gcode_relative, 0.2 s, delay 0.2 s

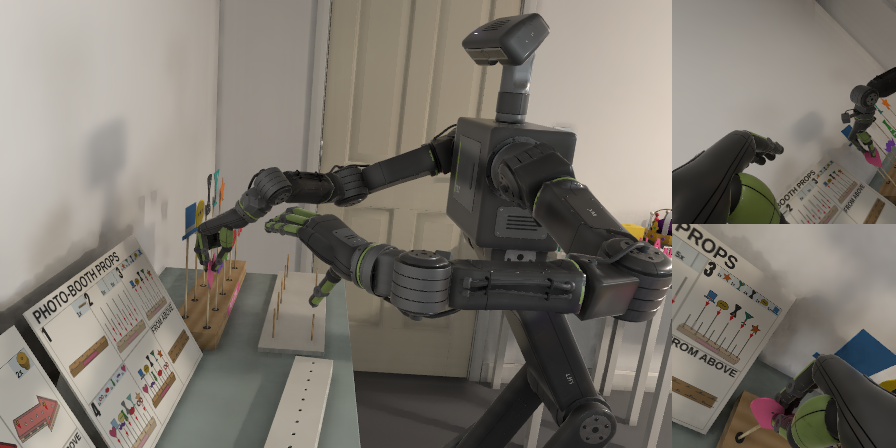R 636 13 953, 10 2 -99, 98 -17 10, 0, tips 14 40 124, 24 51 126, 7 53 125, -10 43 56, -22 42 50. L 447 423 1107, 55 -56 -62, -43 44 -79, 96, tips 15 12 123, 21 -106 124, 4 -106 125, -13 -107 122, -28 -104 102. Base. Camera 452 1234 1371, -6 -97 -24, -100 5 8

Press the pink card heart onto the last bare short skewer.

T1 G91 G1 X0.3 Y-0.2 Z-0.3
